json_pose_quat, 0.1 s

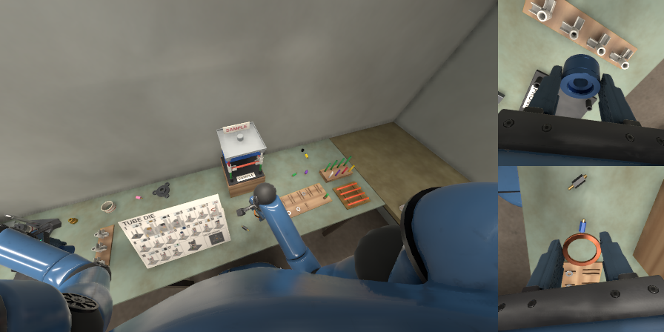R 362 -104 176, 8 3 -100, 90 42 9, 48. L 348 682 188, 0 0 -100, -89 -46 0, 49. Base. Camera 104 -12 902, 58 -11 -81, -19 -98 0
{"right": {"position": [0.362, -0.104, 0.176], "rotation": [0.027, 0.536, 0.843, 0.036], "gripper": 0.048}, "left": {"position": [0.348, 0.682, 0.188], "rotation": [0.000, 0.855, -0.518, 0.000], "gripper": 0.049}, "base": [0.000, 0.000, 0.000]}

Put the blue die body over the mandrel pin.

{"right": {"position": [0.361, -0.105, 0.177], "rotation": [0.027, 0.537, 0.842, 0.037], "gripper": 0.037}, "left": {"position": [0.348, 0.681, 0.190], "gripper": 0.037}, "base": [-0.023, 0.037, 0.051]}
